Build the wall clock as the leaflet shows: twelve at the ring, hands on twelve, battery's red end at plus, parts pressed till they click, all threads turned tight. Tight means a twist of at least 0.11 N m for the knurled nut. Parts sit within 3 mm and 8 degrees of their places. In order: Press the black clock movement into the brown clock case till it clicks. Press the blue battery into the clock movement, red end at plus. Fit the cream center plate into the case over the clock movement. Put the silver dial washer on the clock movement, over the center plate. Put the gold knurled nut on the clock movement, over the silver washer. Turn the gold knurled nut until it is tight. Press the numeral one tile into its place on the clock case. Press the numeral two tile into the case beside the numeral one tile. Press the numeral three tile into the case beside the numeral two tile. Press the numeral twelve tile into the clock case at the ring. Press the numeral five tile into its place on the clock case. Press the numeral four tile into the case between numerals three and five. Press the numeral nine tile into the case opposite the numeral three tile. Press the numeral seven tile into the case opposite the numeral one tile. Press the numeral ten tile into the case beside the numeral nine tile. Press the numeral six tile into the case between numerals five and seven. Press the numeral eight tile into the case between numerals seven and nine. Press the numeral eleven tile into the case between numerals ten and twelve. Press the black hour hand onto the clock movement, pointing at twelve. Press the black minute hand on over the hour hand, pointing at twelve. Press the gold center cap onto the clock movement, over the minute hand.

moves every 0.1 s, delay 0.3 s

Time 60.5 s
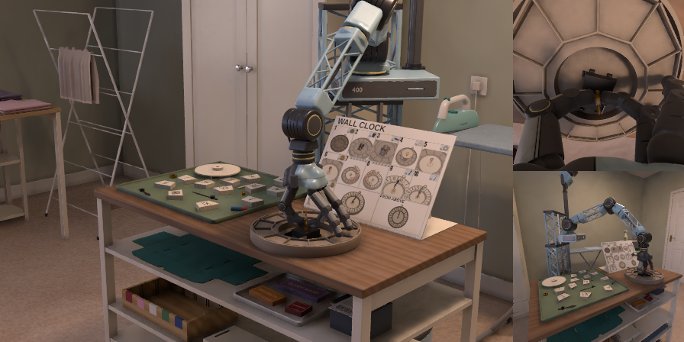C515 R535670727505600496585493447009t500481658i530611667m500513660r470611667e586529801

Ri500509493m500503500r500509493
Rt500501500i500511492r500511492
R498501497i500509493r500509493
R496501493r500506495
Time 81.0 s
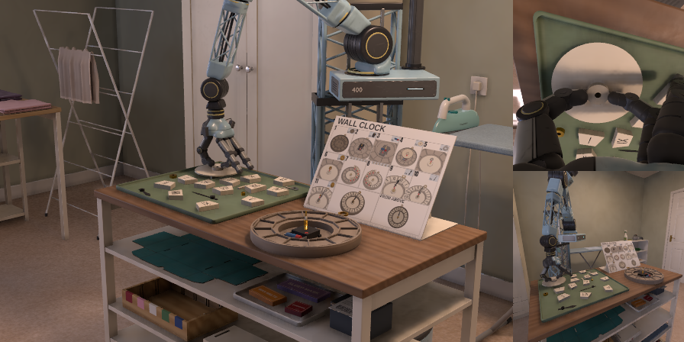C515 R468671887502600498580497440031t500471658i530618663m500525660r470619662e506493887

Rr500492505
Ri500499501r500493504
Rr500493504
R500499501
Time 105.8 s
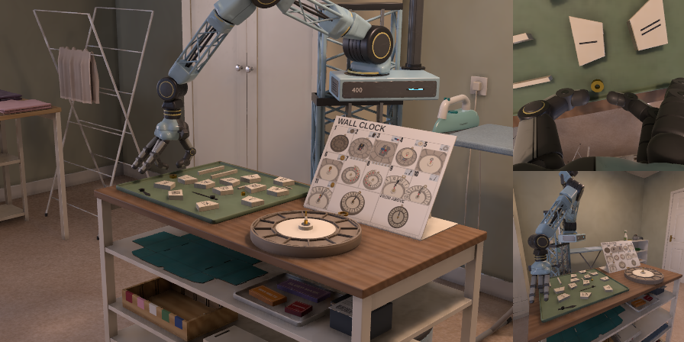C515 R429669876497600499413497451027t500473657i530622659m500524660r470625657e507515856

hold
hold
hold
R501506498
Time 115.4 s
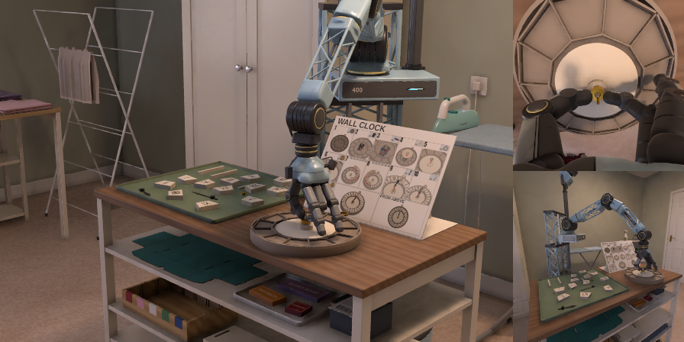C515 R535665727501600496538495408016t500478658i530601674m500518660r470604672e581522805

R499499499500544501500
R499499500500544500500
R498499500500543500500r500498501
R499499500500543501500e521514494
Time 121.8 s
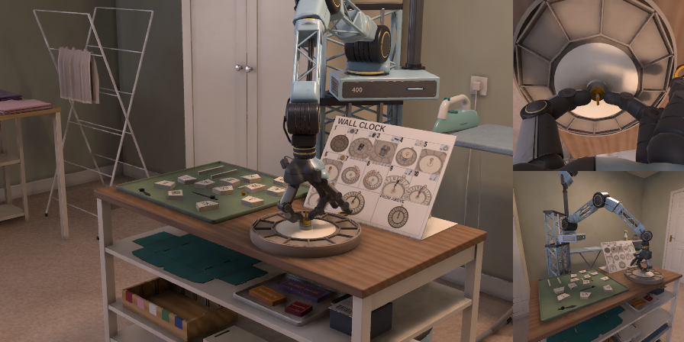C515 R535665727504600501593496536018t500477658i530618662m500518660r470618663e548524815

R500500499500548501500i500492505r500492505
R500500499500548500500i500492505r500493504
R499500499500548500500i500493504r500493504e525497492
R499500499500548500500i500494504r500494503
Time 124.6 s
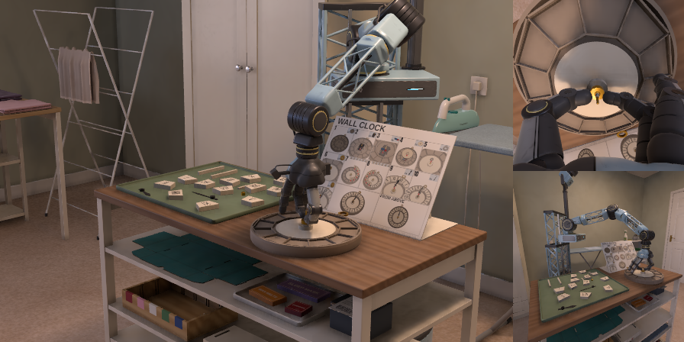C515 R535666727500600504485496599016t500477658i530600674m500517660r470600674e605541797

hold
Rt500502499m500497499
R499499500t500501500m500499500
Rt500499500m500501500
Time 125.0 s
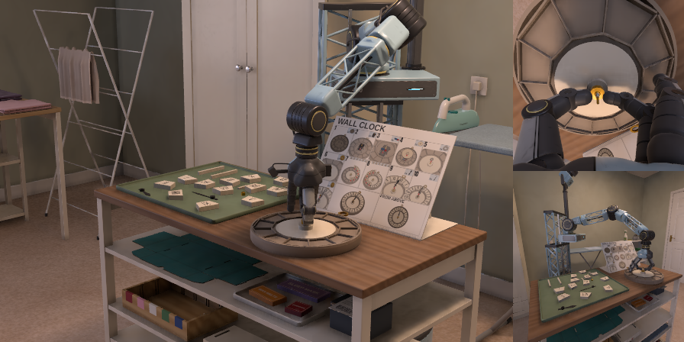C515 R535666727501600504494496600016t500478658i530600674m500517660r470600674e605541797

hold
Rt500498500m500502500
Rt500496500i500511493m500506500r500511494
Ri500516490r500518489
Rt500498500i500519487r500519488
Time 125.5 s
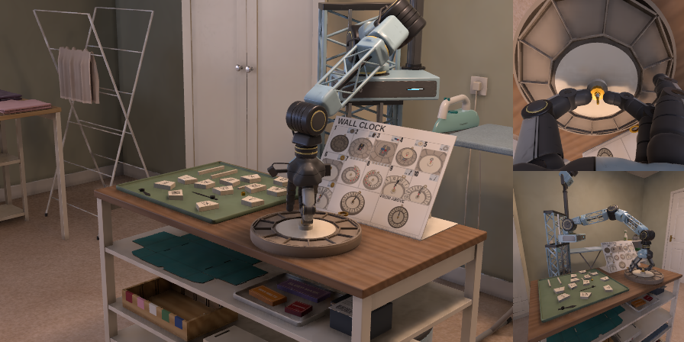C515 R534665727500600504493496600018t500477658i530600674m500518660r470600674e605541797

Ri500515489r500514490
Ri500509492r500508493
R500500501500492500500i500505495r500504496e496495501
R500500500500474500500i500503497r500503497e489487503
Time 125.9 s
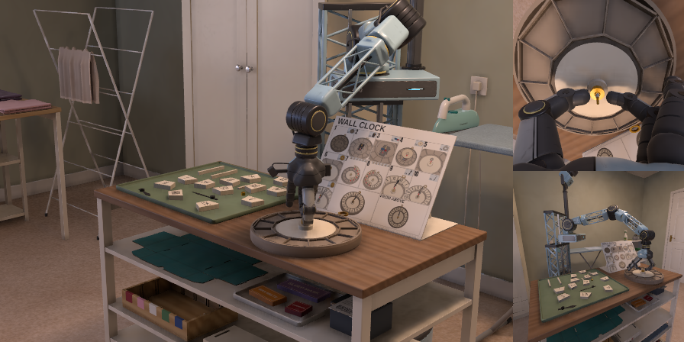C515 R534665727500600504493496600026t500474658i530619662m500523660r470620661e605541797

R499499500500460500500
R499499500500456500500
R500500500500455500500
R500499499500455500500r500505496
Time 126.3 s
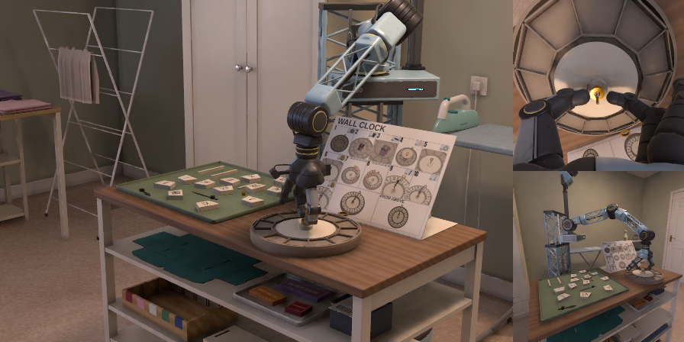C515 R534665727499600504460496592026t500474658i530624657m500523660r470620661e601537798

R499499500500456500500
R500500500500456500500
R500500500500456500500r500501499
R500500499500456500500e487489504
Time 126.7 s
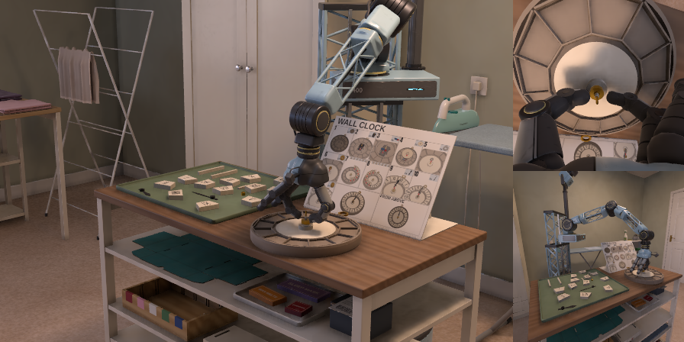C515 R534665727496600502411496545026t500474658i530625657m500523660r470624658e597531800

R500499500500456499500
R501500500500455499500
R500499500500455500500
R500500500500456500500
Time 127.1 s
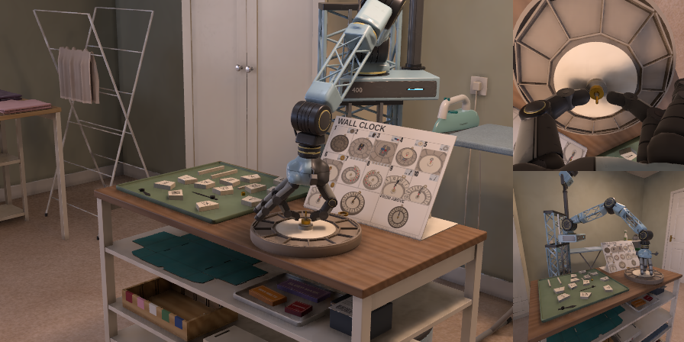C515 R534666727496600500402496479026t500474658i530625657m500523660r470625657e590526802

R500500500500455500500
R500500500500454499500
R501500500500454499500
R500500500500454500500e479496506
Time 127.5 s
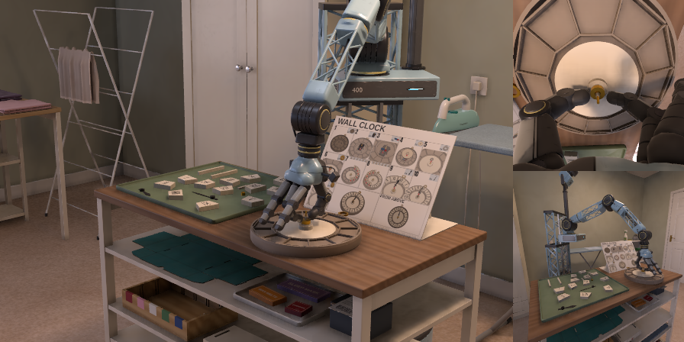C515 R534665726496600497438495422026t500474658i530625657m500523660r470625657e581522805

R500499500500454500500
R501500501500453499500
R500500501500452499500
R500500500500452499500
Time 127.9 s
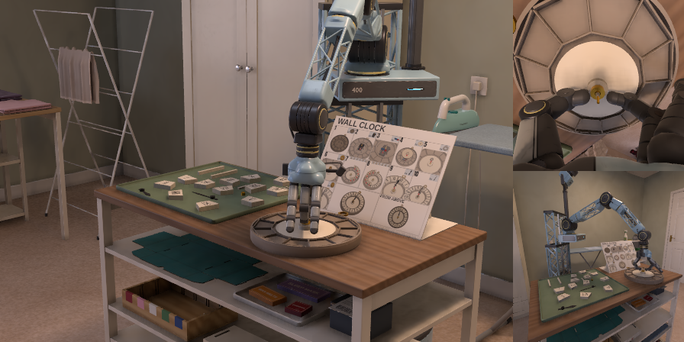C515 R535665726499600496504496400026t500474658i530625657m500523660r470625657e572520808

R501500500500452500500
R500500501500452500500
R500500501500452499500
R500500500501452499500
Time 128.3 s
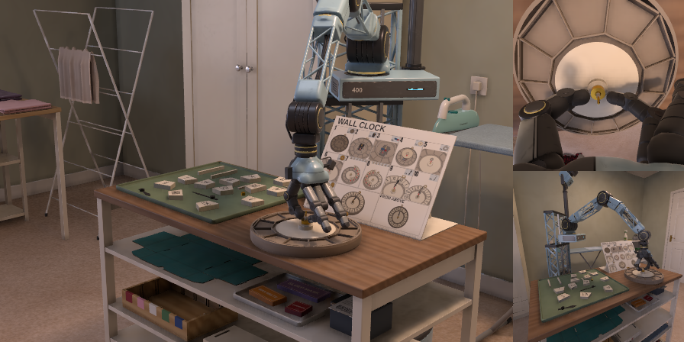C515 R535665726502600496570496429026t500474658i530625657m500523660r470625657e560520811

R500500500500452500500
R500500500500452500500t500502500m500499500e484507504
R500501502500452499500t500502499i500499501m500497499r500499501
R501501501500452499500i500500501m500499500r500499500
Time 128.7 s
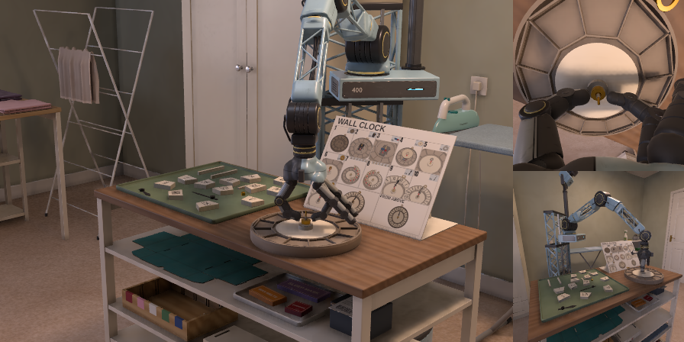C515 R535665726504600499600496495026t500474658i530625657m500523660r470625657e551522814

R499500500500462500500t500504500m500496500
R500500500500481500500t500504500m500495500
Rt500504500r500501499
Rt500499500i500501499m500495500
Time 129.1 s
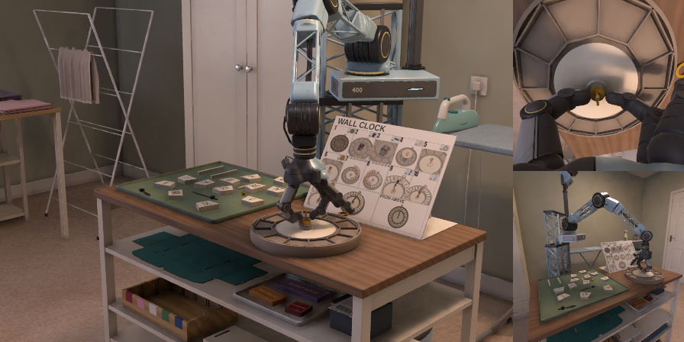C515 R535665727503600502581496559023t500476658i530625656m500522660r470623658e544525817

Rt500500499m500499499
Rt500502498i500499500m500496498r500499502
Rt500503498i500495504m500496497r500495504
Rt500504499i500493506m500495498r500493506
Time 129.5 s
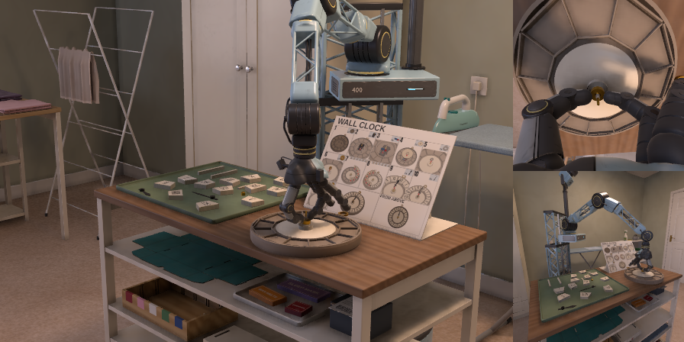C515 R535665727503600502578496562018t500477658i530623658m500518660r470625656e544526817

R500500500500509500500i500494504r500493506
R500500499500529500500i500496503r500492506
R500500499500543500500r500492506
R500500499500548500500i500494504r500492506
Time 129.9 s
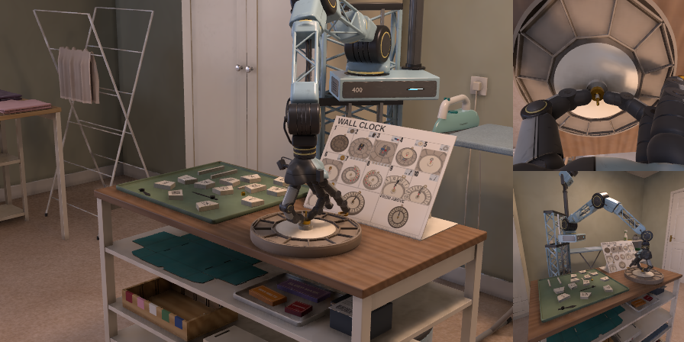C515 R535665727504600502581496558018t500477658i530615666m500518660r470619662e544525816

R500500499500549500500i500496503r500492505
R500500499500549501500r500492505
R500500499500548501500i500498501r500493504
R499500499500548500500i500501499r500493504
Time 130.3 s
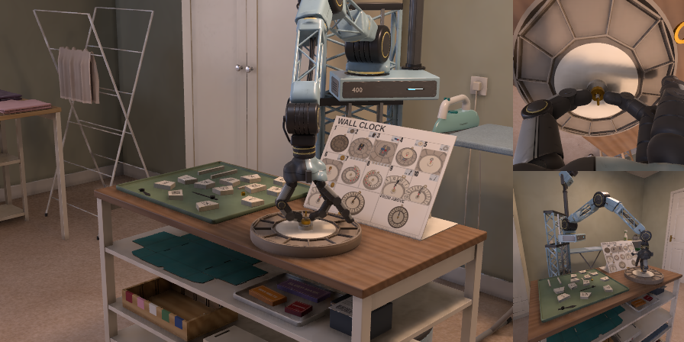C515 R535665727505600499600495492017t500478658i530609669m500518660r470610668e550522814

R499500499500548500500e525496492
R499500499500548501500i500499500
R499500500500548501500
R499500500500548500500i500496502
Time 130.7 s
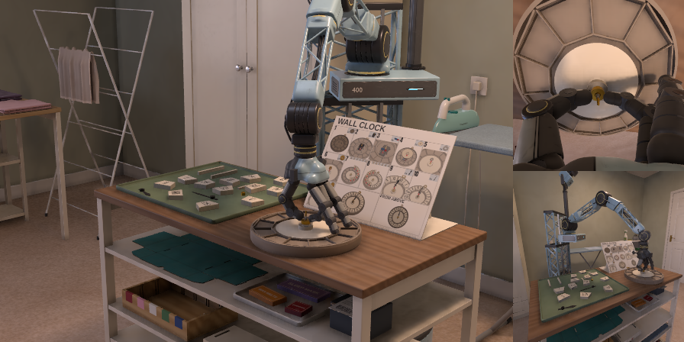C515 R535666726503600496569495427017t500478658i530609669m500518660r470602673e560520811

R499500500500548500500i500495503
R499500500501547500500i500495503
R499499500501546501500t500503498i500495503m500494497
R499499500500546501500i500497501
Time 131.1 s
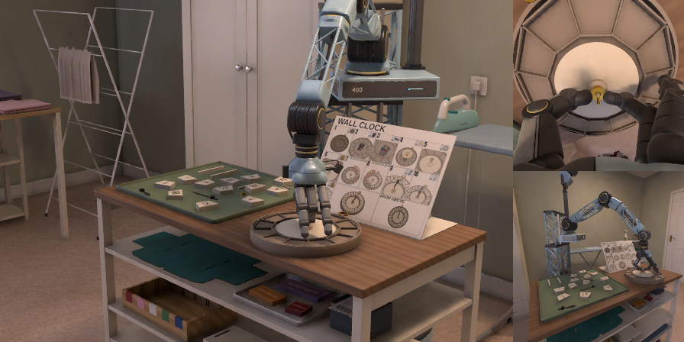C515 R535666726500600495502495400016t500478658i530606671m500518660r470600674e571520808

R499499501500547501500
R499499501500546501500i500499500
R500500500500545501500
R500499500500545500500
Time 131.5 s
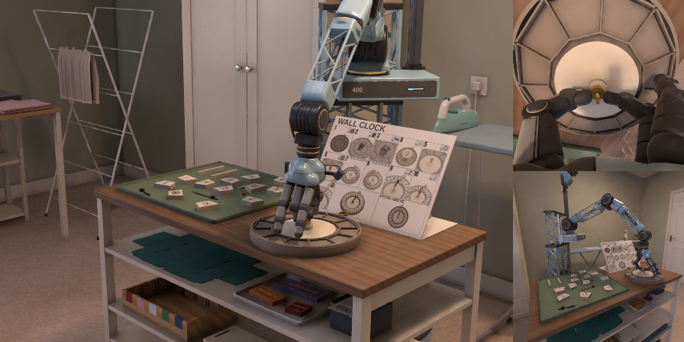C515 R534666727497600497436496423016t500478658i530600674m500517660r470600674e581522805

R500499500500544500500e521512494
R500500500500544501500
R500500500500544501500
R500500500500544501500
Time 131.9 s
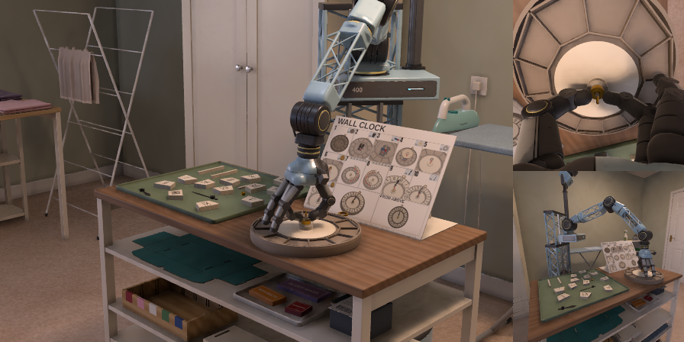C515 R534666727497600500402497481016t500477658i530600673m500516660r470600674e590527802

R500499500500545501500
R500499500500545500500
R500500500500544500500
R500500500500544500500
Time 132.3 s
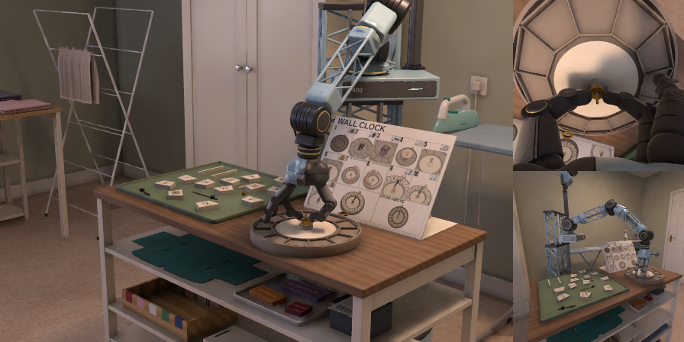C515 R534666727497600503412496548016t500477658i530600673m500517660r470600674e597532800

R500500500500544501500e511512497
R500500500500545501500e514516496
R500500500500536500500e512515497
R499500500500518500500
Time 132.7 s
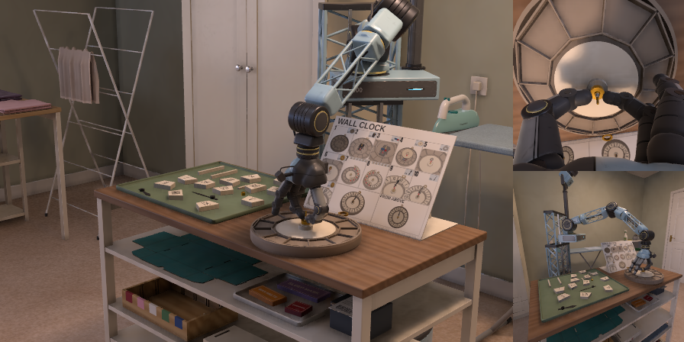C515 R535666727499600504461496592016t500477658i530600673m500517660r470600674e601537798

hold
hold
Rt500503499m500496498
Rt500501499m500498499
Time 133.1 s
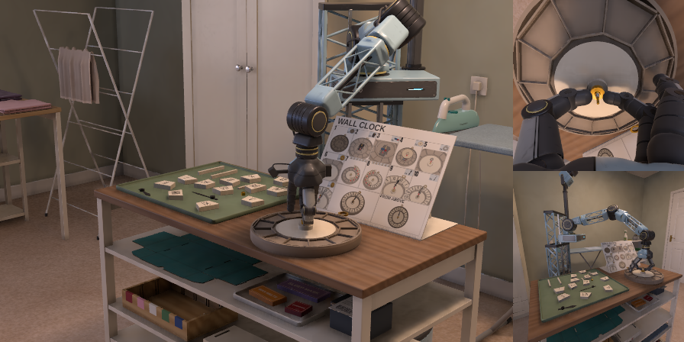C515 R535666727500600504494496600016t500478658i530600673m500517660r470600674e605541797

R499499500t500499500m500501500
hold
Rt500498500
Rt500496500i500512493m500505500r500512493
Ri500518489m500506500r500516490
Rt500498500i500519488r500516489
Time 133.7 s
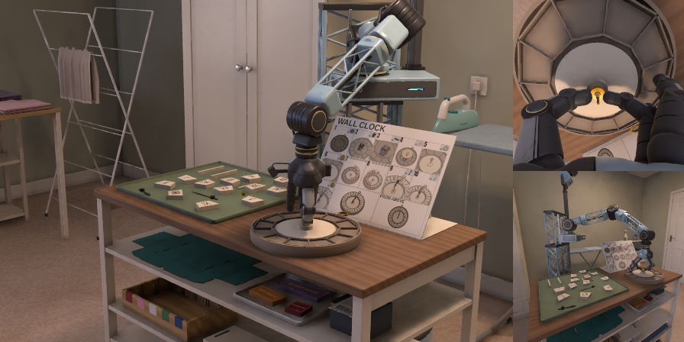C515 R534665727500600504494496600018t500477658i530600673m500518660r470600674e604541797

Ri500514490r500514490
Ri500508493r500510492
R500500501500498500500
R500500501500483500500i500503497r500503497e489488502
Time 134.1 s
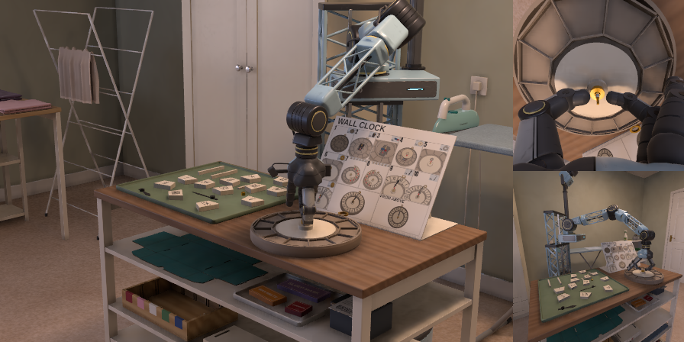C515 R534666727500600504494496600026t500474658i530620661m500523660r470617663e604541797

R500500500500466500500i500503497
R499499500500457499500i500503497r500501499
R500500500500455499500i500503497
R500499499500455500500i500503497
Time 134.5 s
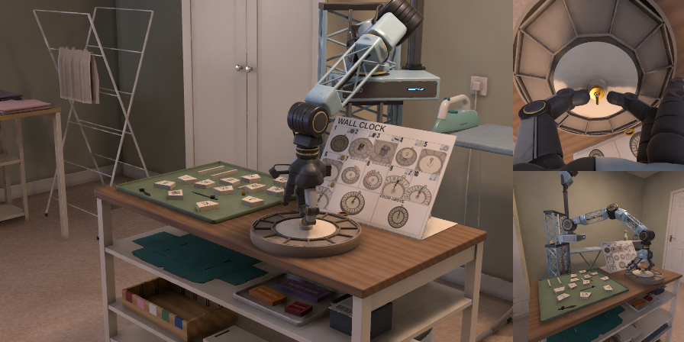C515 R534665727499600504468496595026t500474658i530621661m500524660r470624658e601537798

R500500500500456500500i500503497
R500500500500456500500
R499500500500455500500i500503497
R500499500500455500500i500507494
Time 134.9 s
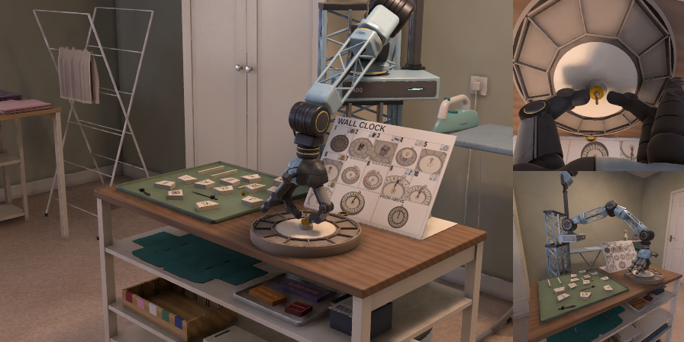C515 R534666727497600503415496553026t500474658i530619662m500524660r470624657e596532800

R500499500500456500500i500507494
R501500500500456499500
R500500499500455499500
R500500500500454500500
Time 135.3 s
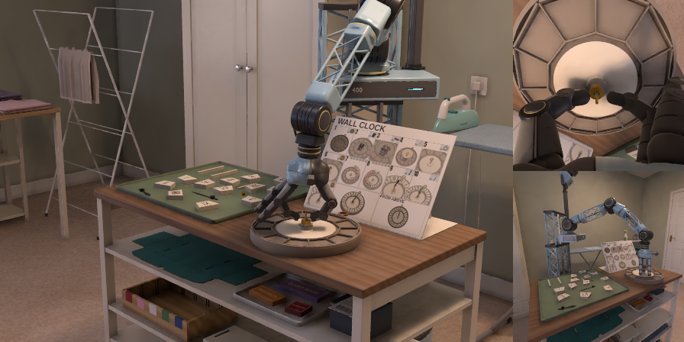C515 R534666727495600500401495487026t500474658i530621660m500524660r470624657e590526802

R500500500500454500500
R500499500500454499500
R500500500500454499500
R500500500500454500500
